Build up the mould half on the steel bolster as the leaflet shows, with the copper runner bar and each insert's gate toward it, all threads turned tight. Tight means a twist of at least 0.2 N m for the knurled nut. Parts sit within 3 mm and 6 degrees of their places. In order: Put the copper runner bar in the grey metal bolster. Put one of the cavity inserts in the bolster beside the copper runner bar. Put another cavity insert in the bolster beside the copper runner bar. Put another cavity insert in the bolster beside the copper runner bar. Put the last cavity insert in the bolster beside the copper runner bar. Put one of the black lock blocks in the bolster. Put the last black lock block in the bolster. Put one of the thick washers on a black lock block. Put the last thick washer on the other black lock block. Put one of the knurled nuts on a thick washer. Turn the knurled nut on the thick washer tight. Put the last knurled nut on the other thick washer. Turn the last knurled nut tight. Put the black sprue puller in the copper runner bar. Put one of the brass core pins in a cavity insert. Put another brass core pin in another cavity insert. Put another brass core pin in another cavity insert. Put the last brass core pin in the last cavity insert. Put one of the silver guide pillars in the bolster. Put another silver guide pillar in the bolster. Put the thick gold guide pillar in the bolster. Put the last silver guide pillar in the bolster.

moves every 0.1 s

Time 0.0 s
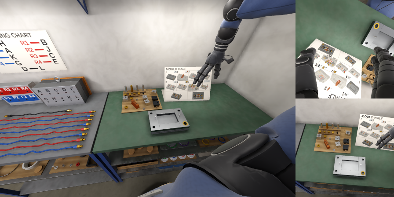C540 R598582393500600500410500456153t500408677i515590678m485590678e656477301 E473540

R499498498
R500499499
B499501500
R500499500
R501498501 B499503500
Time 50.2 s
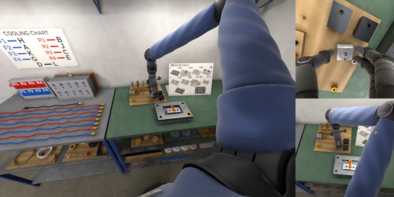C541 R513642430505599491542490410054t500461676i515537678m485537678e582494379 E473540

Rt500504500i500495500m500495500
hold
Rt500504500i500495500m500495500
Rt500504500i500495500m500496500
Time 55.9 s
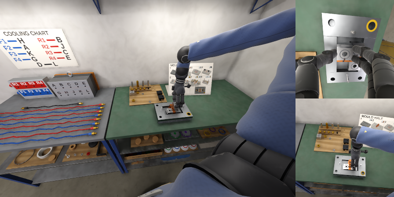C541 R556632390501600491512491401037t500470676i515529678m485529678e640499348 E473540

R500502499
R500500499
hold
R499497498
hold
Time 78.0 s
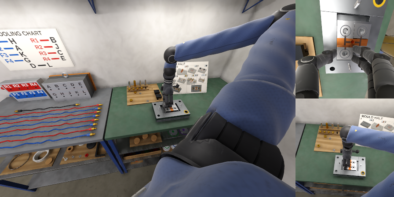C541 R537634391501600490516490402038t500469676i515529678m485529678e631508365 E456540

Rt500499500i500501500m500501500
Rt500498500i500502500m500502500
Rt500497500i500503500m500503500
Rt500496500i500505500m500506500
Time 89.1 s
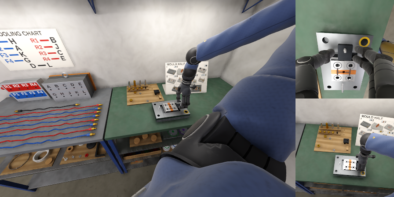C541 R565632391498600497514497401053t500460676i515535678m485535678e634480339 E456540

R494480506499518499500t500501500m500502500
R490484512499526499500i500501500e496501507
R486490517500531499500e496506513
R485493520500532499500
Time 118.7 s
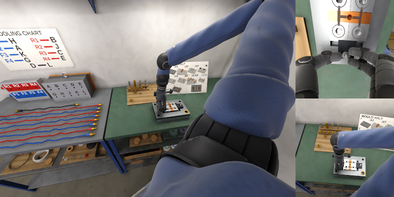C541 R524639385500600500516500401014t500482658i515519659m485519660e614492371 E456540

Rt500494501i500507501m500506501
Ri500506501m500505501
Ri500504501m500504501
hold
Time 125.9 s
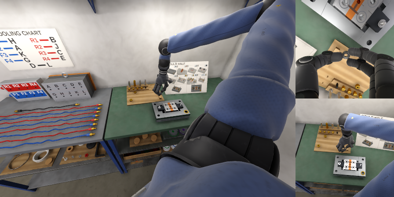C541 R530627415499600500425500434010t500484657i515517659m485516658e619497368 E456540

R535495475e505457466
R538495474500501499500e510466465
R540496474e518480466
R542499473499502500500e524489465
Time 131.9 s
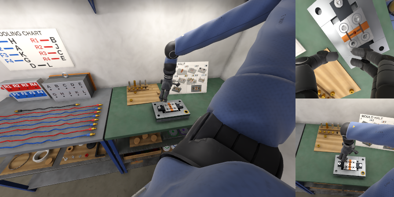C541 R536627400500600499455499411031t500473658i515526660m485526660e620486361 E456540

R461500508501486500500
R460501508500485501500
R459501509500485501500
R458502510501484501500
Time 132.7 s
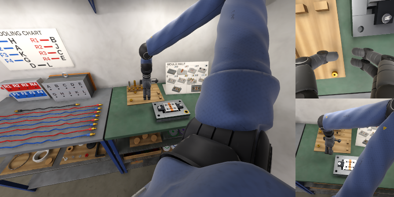C541 R497631410501600499504499400031t500473658i515526660m485526660e581480381 E456540

R450507512501481501500e455507519
R451508512500481502500e454508517
R451509512500482502500e459517519
R453513512501482501500e462522520
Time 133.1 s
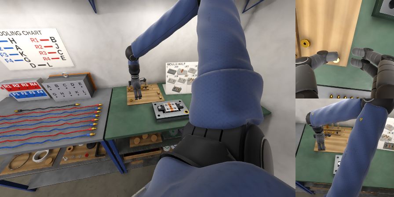C541 R476635415501600499531499405031t500473658i515526660m485526660e560483388 E456540

R461517510501484501500e470528520
R475518506501489501500e483527517
R489516502501494501500e494521512
R498508500e499511506
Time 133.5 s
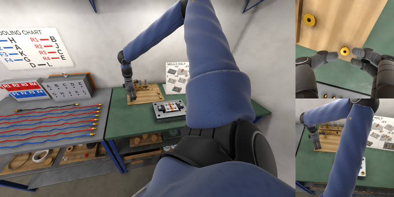C541 R464643418501600499547499412031t500473658i515526660m485526660e551492394 E456540

Re501505503
hold
hold
R499507499500499501500
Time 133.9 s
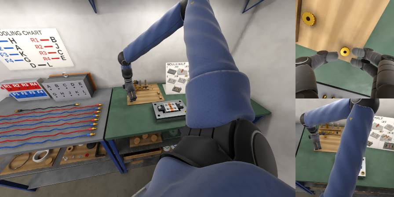C541 R464644419500600500548500412031t500473658i515526660m485526660e551493395 E456540

R499515499
R500517499
R500512498501500500500
R500506498
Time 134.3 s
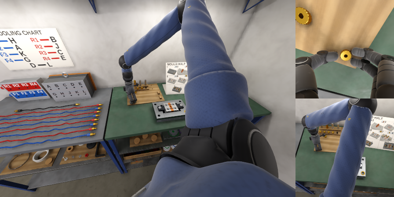C541 R464650418500600500549500413031t500473658i515526660m485526660e549496397 E456540

hold
hold
Rt500506500i500495500m500495500
hold
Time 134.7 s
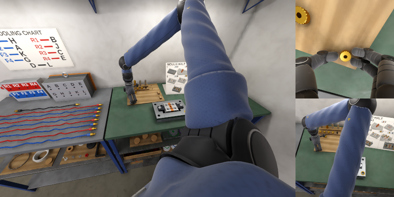C541 R464651419500600500549501413029t500474658i515525660m485525660e549497397 E456540

hold
Rt500503500i500495500m500495500
Rt500497500i500495500m500495500
Ri500500501m500495500
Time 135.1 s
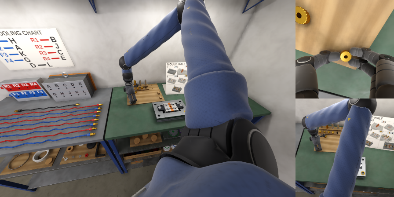C541 R464651419500600500549500413020t500478659i515521660m485519660e549496397 E456540

Ri500501500m500495500
Rm500495500
Rt500501500i500499500m500501500
Rt500508497i500494498m500496498
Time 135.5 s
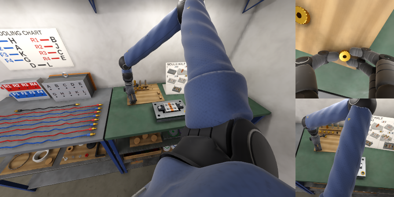C541 R464651419500600500549500413021t500475658i515521660m485515660e549496397 E456540

Rt500514494i500489496m500491495
Rt500518491i500486493m500487493
R500495498t500514493i500487494m500489494
R500489499t500511495i500488495m500491496
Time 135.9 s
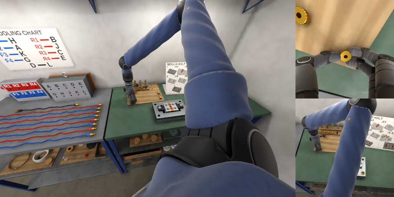C541 R464651418500600500549500413014t500480657i515519659m485513659e549496397 E456540

R500483499
R500481499t500510495m500492496
R500484498t500511494
R500491498t500513493i500486493m500490495
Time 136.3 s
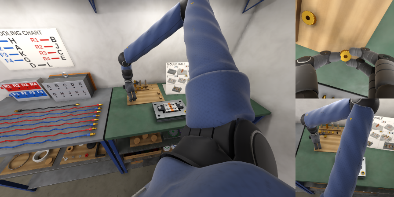C541 R464645419499600501549501413014t500480658i515519660m485513659e551493395 E456540

R500497499t500515492i500485492m500488494
Ri500484492
hold
R502493498500498500500
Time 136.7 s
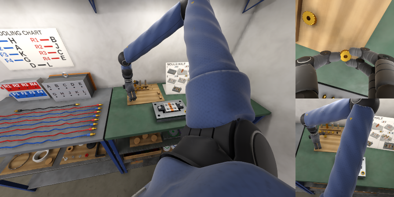C541 R464644419500600500549501413013t500480658i515519660m485513659e551493395 E456540

R507483496500493500500
R518476494500486500500
R534474489500479500500
R546477486500475500500
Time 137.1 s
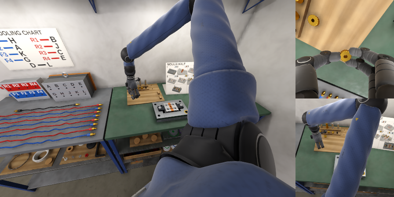C541 R472636416499600500564501423013t500480658i515519660m485513659e560487391 E456540

R552482485501473500500
R553487485501473499500e552498484
R553489485500472499500
R551491485500473498500
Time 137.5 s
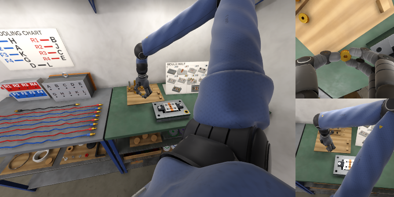C541 R494630411498600501589502455013t500480658i515519660m485512659e584485382 E456540

R548492486500475498500
R546492486500477498500
R545493487500478499500
R543494487500478499500e531491474
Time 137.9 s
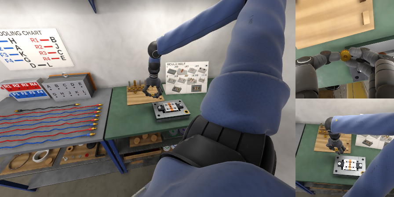C541 R513628405498600501599502489013t500480658i515519660m485512659e604486373 E456540

R544495487500478498500e516472469
R546494487501477498500e518473466
R547495486501477499500e528487467
R549497486500476499500e532493467
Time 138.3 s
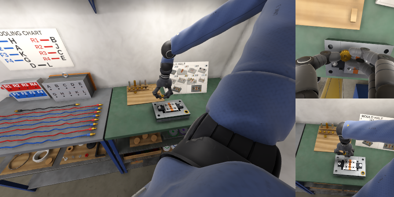C541 R533626400499600502597501522013t500480658i515519660m485512659e615477358 E456540

R550498486500475499500e528492466
R552499486500474499500e524489463
R552500485501474499500e521487462
R549503485501475499500
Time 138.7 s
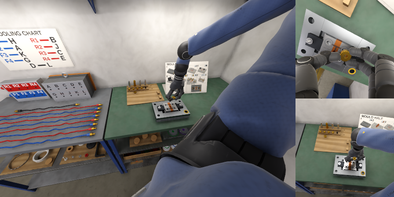C541 R554626394498600502582500557013t500480658i515519660m485512659e625472341 E456540

R541507487500478498500
R525512492500486498500
R510513497
R502508499500499500500
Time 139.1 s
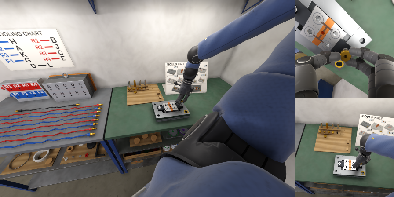C541 R566631391499600502568499573013t500480658i515519660m485512659e629472337 E456540

R500502499t500512494i500486493m500492497
Rt500510495i500488494m500494498
Rm500493497
hold
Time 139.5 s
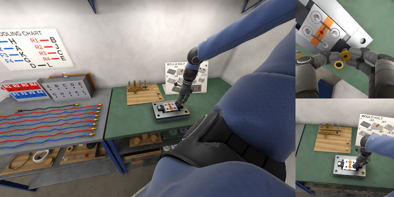C541 R566632391499600502568499573014t500480658i515519660m485513660e629472337 E456540

hold
R501500498
R502501497501500500500
R502502497502500500500
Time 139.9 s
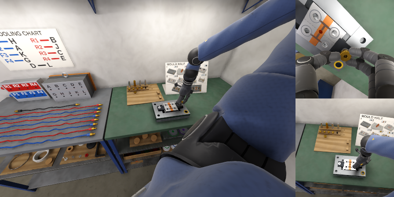C541 R567633391499600502568499573014t500480658i515519660m485513660e629472337 E456540

R502503497
R501504497
R500503498
R500502499
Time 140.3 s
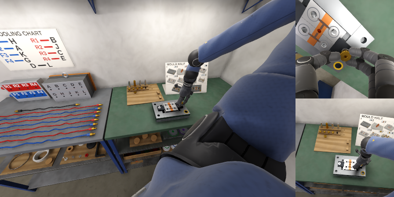C541 R567635390499600503568498573014t500480658i515519660m485513660e630473337 E456540

hold
hold
R499498498
R499500498
R500502498
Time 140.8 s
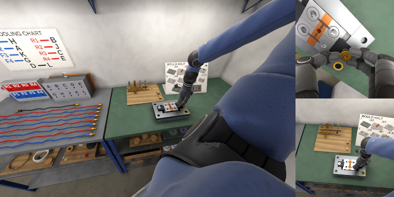C541 R567636390499600503568498573014t500480658i515519660m485513660e630474338 E456540

R500501499
Rt500512494i500486493m500491496
Rt500514493i500485492m500490495
Rt500512494i500486493m500492496
R499499499500503500500i500487493
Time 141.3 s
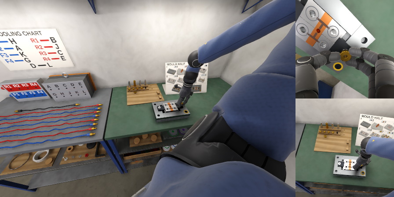C541 R567636390499600503568498573014t500480658i515518660m485513659e630474338 E456540

R499499499500519500500
R499499499500536500500t500514493i500485492m500490495
R498499499500545500500t500516491i500484491m500489494
R499499499500548500500
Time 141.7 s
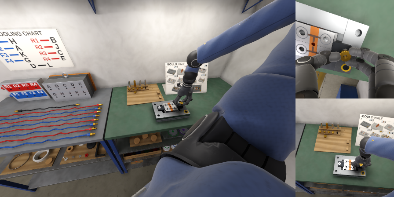C541 R567636390501600503596498529013t500480658i515518659m485512659e631476339 E456540

R499499500500549500500
R499499500500549499500m500490495
R499499500501549499500
R500499501501549500500e501506505
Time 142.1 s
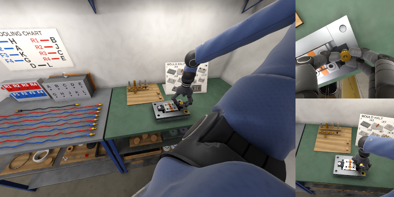C541 R566636391503600502594498467013t500480658i515518659m485512659e632479341 E456540

R500499500500549500500
R500499500500548500500
R501499501500548500500
R501499500500549500500
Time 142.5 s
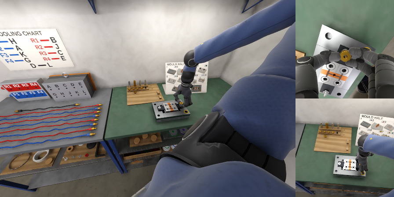C541 R566636391503600500542499409013t500480658i515518659m485512659e633481342 E456540

R502499500500550499500
R502499500500551499500
R502499500500551500500
R502499499501551500500
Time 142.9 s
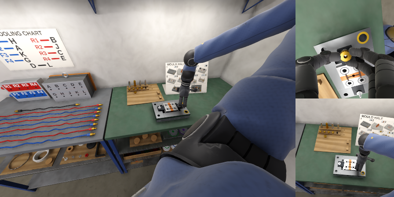C541 R567636392503600498469499405013t500480658i515518659m485513659e636485342 E456540

R502499499500551500500
R502499499500551500500
R502499498500551500500
R502499498500550499500e506505497
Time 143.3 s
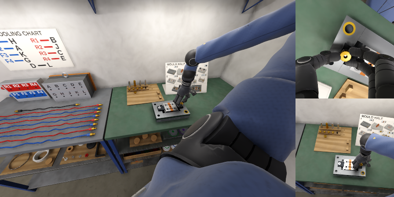C541 R567636392501600497413499451013t500480658i515518659m485512659e639488341 E456540

R502499498500550500500
R502499497500550500500
R502499497500550500500
R501499497500549500500
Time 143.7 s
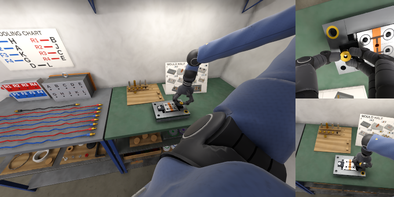C541 R568636391498600497403499522013t500480658i515518659m485512659e642490339 E456540

R501499497500548500500
R500499496500549500500
R500499496500549499500
R500499497500549500500
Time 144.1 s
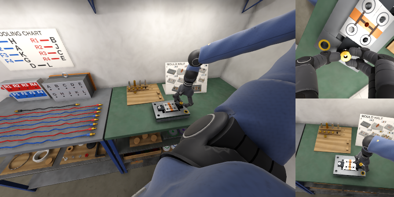C541 R568636391498600499441499581013t500480658i515518659m485512659e644492337 E456540

R499499497500548500500t500508496i500491496m500495498
R499499497501548500500t500501500i500499500m500499500
R499499497500544500500t500499500i500501500m500501500
R499499497500527500500t500497500i500502500m500503500
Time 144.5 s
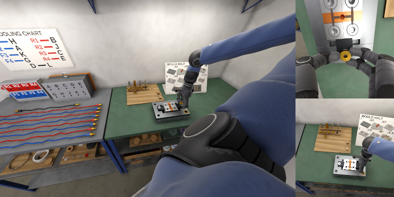C541 R567636391497600501503499600017t500478658i515520660m485514659e646494335 E456540

Rt500496500i500503500m500503500
Rm500503500
Rt500499500i500502500
R499499499500495500500m500502500
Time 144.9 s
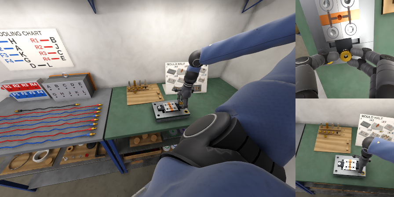C541 R567636390497600502505499600022t500475658i515523660m485517659e646494335 E456540

R500498499501478499500
R500498499501460499500i500499500
R500498499501452499500
R500499499501450499500
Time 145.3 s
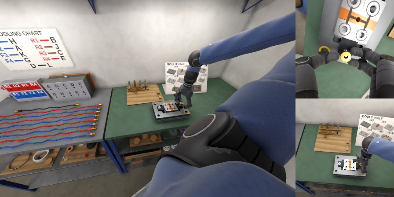C541 R568636391498600501450498587023t500476658i515522660m485518659e645493336 E456540

R500499499501450499500
R500499499501450499500m500499499e494494503
R499498499500450499500
R499498499500451499500m500498499
